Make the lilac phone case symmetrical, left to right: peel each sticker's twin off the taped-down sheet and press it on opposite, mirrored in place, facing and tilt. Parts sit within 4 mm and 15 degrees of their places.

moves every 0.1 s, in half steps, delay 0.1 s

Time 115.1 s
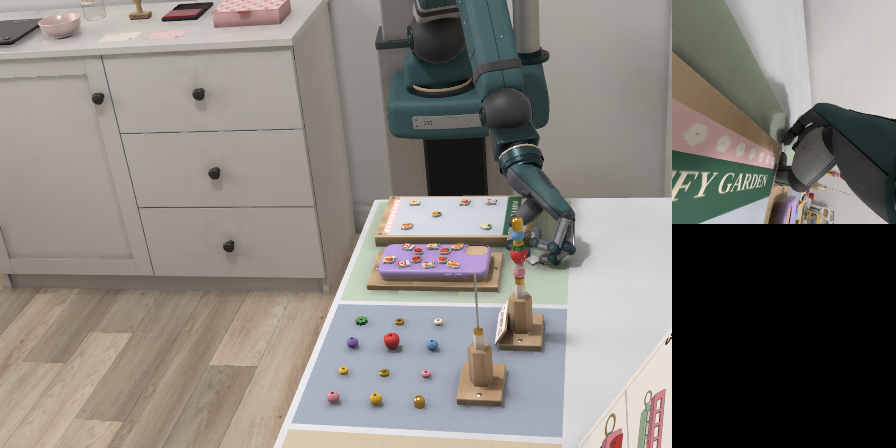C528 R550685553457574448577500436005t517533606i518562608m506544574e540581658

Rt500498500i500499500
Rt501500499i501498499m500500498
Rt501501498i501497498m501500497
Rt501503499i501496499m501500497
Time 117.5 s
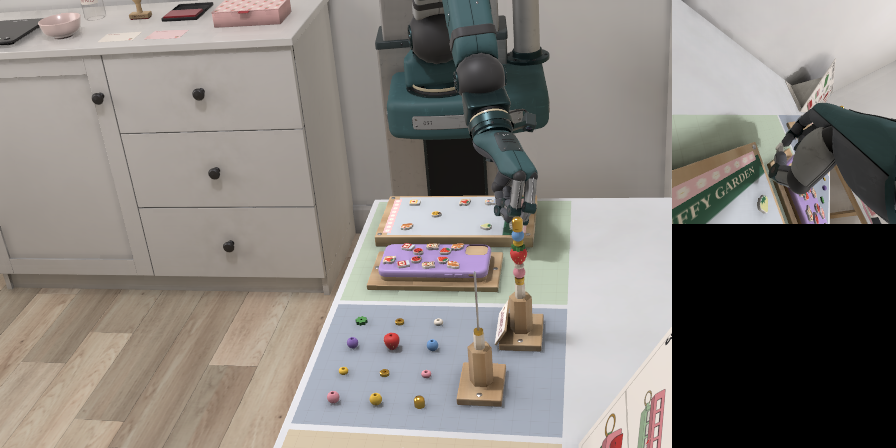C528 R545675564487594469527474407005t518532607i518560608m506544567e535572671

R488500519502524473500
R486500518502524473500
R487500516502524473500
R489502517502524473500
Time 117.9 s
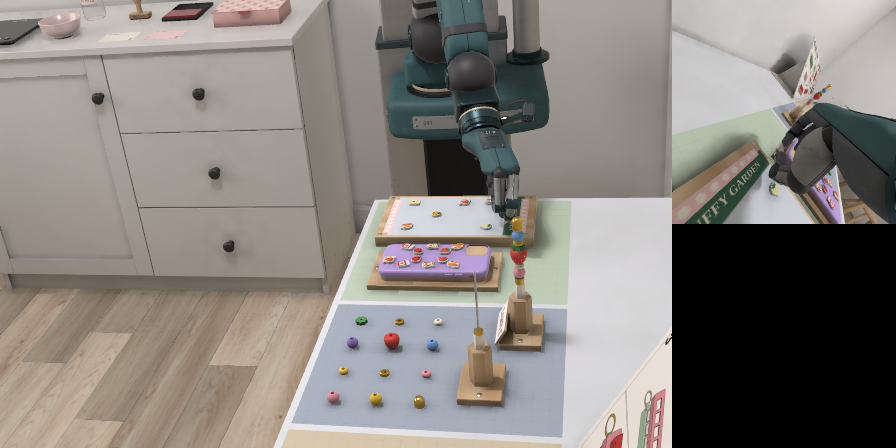C528 R543675568501596472505472404005t518532607i518560608m506544567e534571673

R488502519502524473500
R486500518502524473500
R486500518501524472500
R488502519501524472500
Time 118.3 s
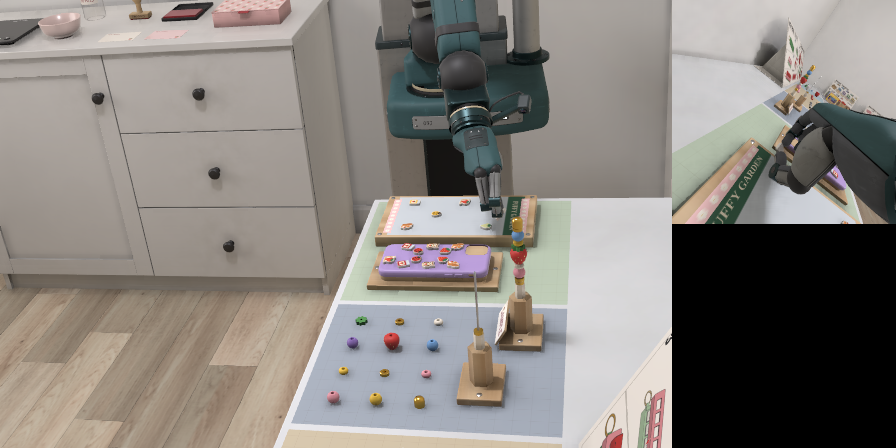C528 R541675572516595472482475405005t518532607i518560608m506544567e533570675

R488502519502524475500
R488500519502524475500
R487500521500524474500
R486502523501524472500
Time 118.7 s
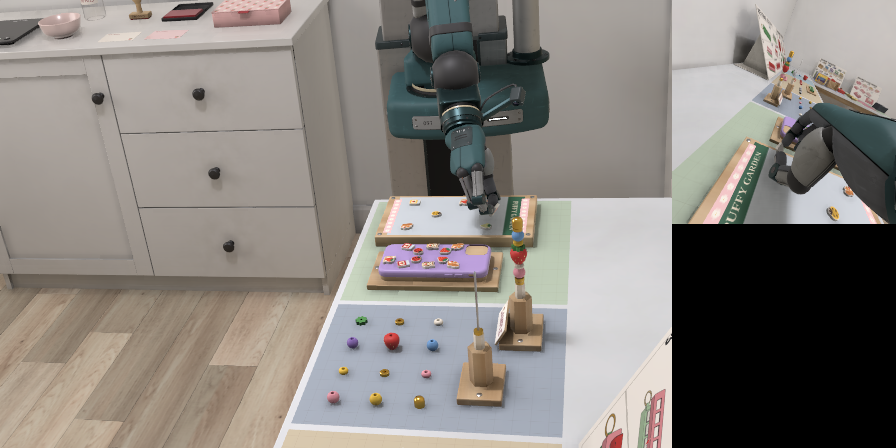C528 R539675576529591468462481410005t518532607i518560608m506544567e532569678

R486502523501524472500
R486502523500524474500
R486502524500524474500
R483502526500524474500
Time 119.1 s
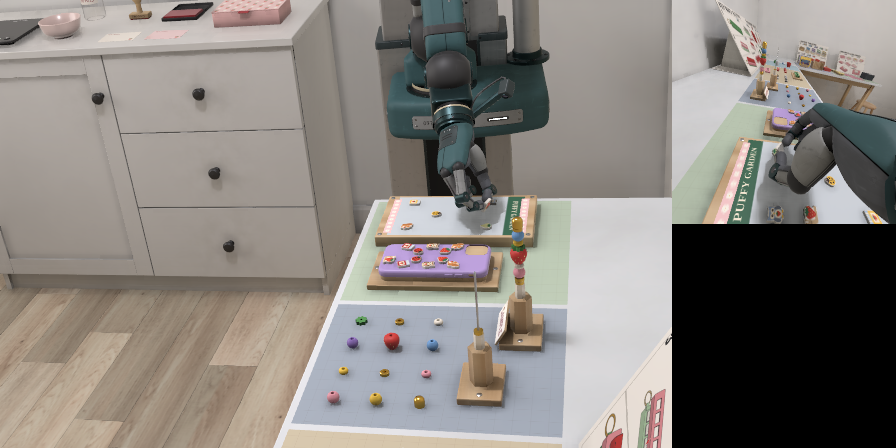C528 R537675580540584462444490418005t518532607i518560608m506544567e531568681

R482502527500524474500
R483502530499524476500
R490504520491518479500
R496506509483514482500
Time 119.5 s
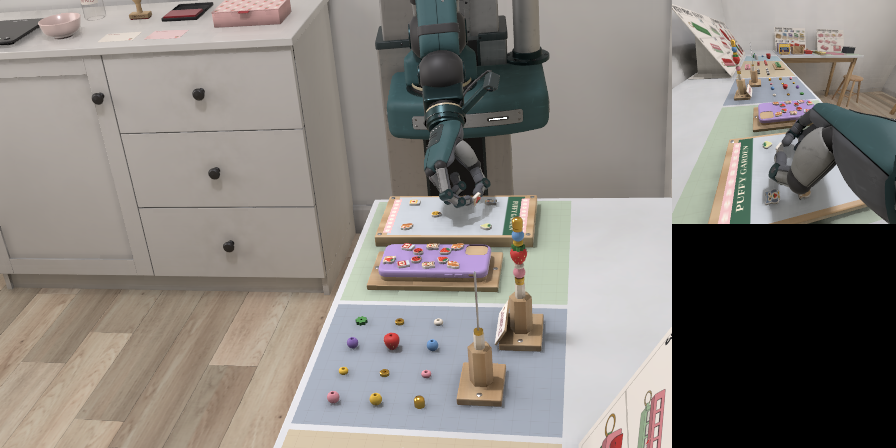C528 R534675585547575453430499428005t518532607i518560608m506544567e530567683

R499508502481512484500
R499508502479512483500
R499506502477512482500
R499506502479510483500
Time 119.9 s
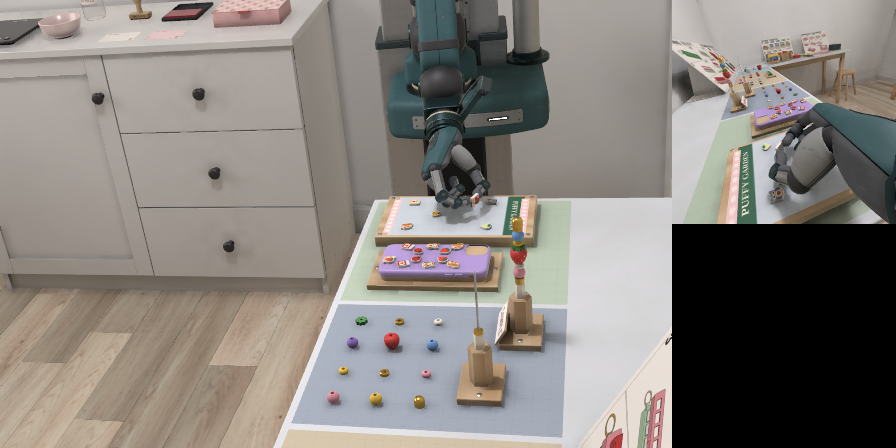C528 R534676585551561439424498435005t518532607i518560608m506544567e530569677

R499506502479508483500
R499506502479508483500
R500506500481506484500
R500504500484506487500
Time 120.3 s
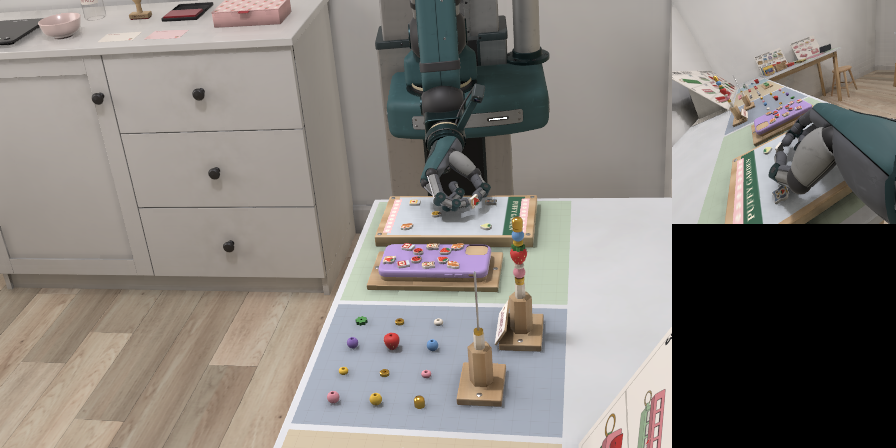C528 R534677585554545428420499440005t518532607i518560608m506544567e530573669

R500504500486504488500
R500504500487504488500
R500504500489502491500
R502504501490502492500
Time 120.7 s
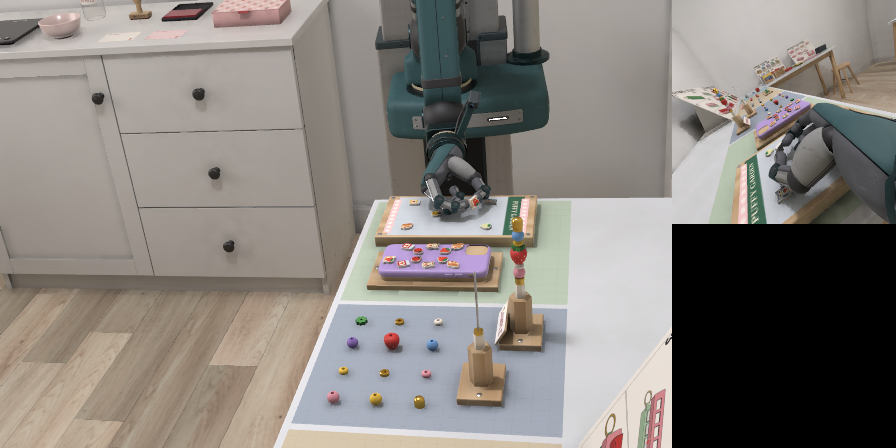C528 R534677585555533423419500442005t518532607i518560608m506544567e529577663

R502504501493502495500
R500502500495502496500
hold
hold
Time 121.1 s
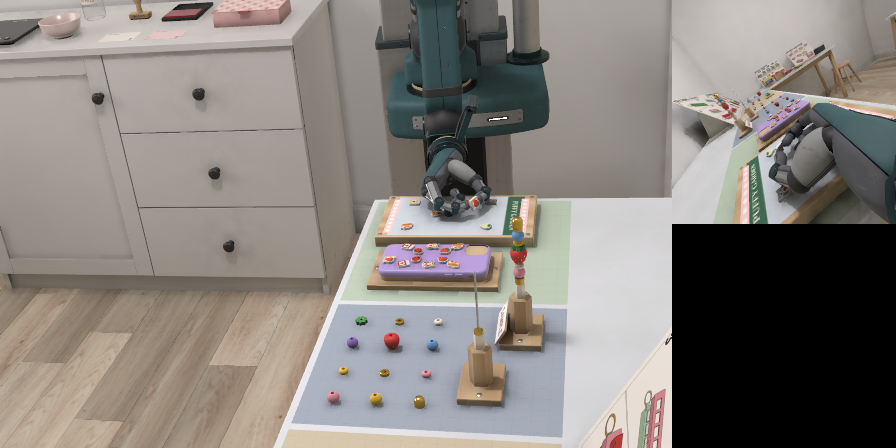C528 R534677585555529422418500442005t518532607i518560608m506544567e529579661

R500500500500500500500
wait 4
Rm500499502
Rt500501499i500498500
Rm500500502
Ri500499500m500500501
Rt500501500m500500499
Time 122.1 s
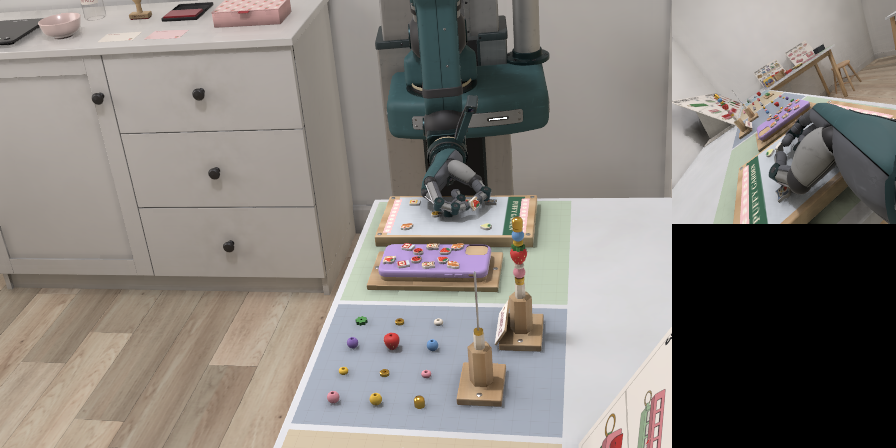C528 R534678585555529422418500442004t518533606i518560608m506544569e529579661

Rt500499500i500501499m500500499
Rt500496501i500503499
Rt500494502i500506500
Rt500496500i499507500m500500503
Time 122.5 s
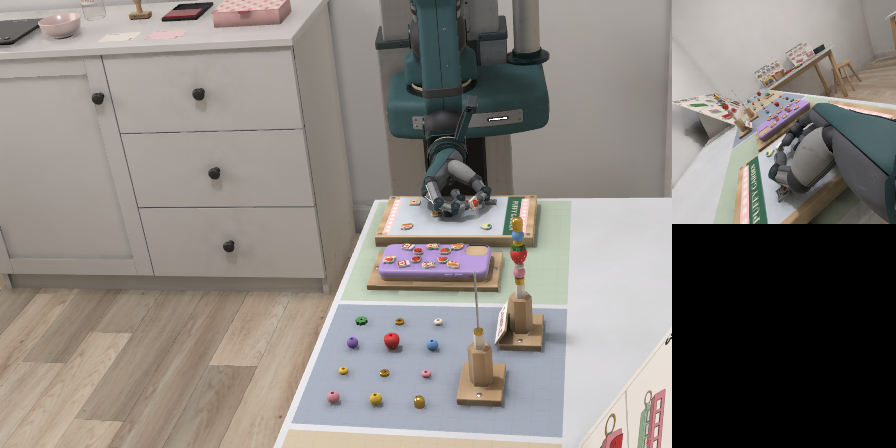C528 R534678585555529422418500442008t517530607i518562607m506544568e529579661

Ri499506500m500500504
Ri499504500m500500505
hold
hold
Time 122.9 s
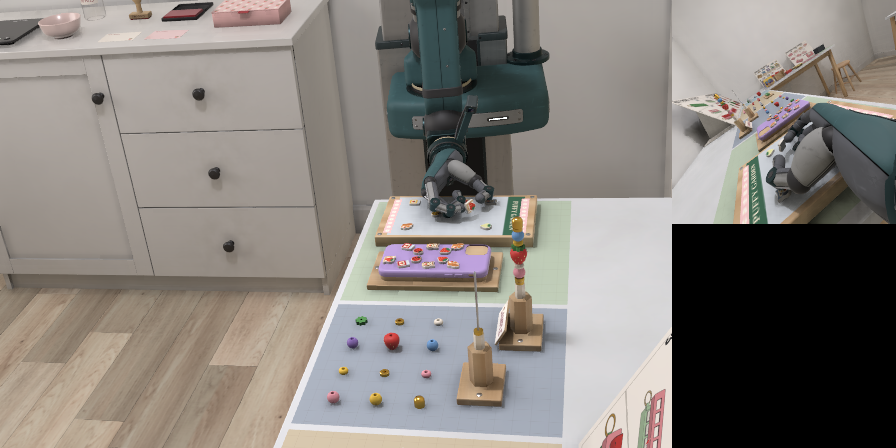C528 R534678585555529422418500442014t518527607i517569608m506543573e529579661

hold
R500500496502500501500i500499500
R499500493505500504500
R499498493508498507500i500498500m500500501
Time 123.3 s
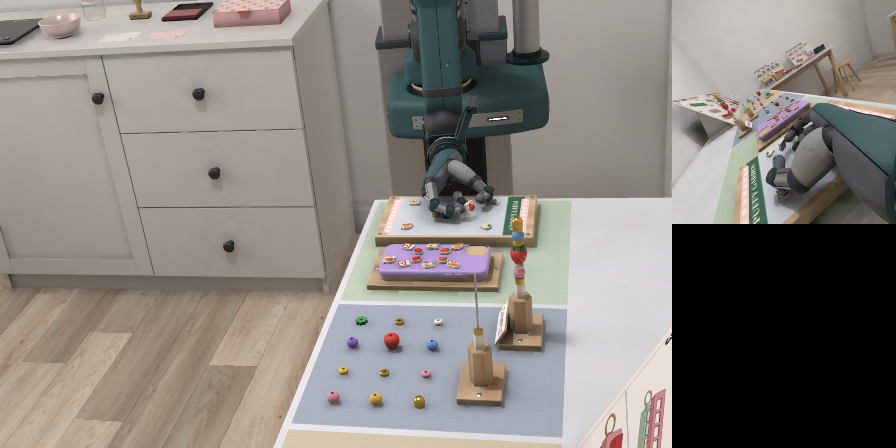C528 R534678584555531422418500442014t518527607i517569608m506544574e529578661

R499498493510498508500
R497500490511498509500i500498500
R496500490515498510500
R497500490517496511500
